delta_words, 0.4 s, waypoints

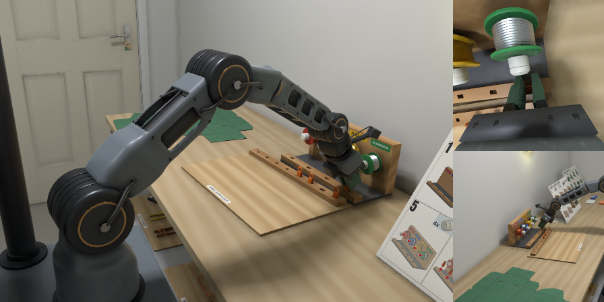R 328 460 975, 46 85 26, 46 2 -89, 15. Base. Camera 1314, 1 37 93, 100 -2 0

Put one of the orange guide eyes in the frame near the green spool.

R down 2 cw 1 open 15 B500500500
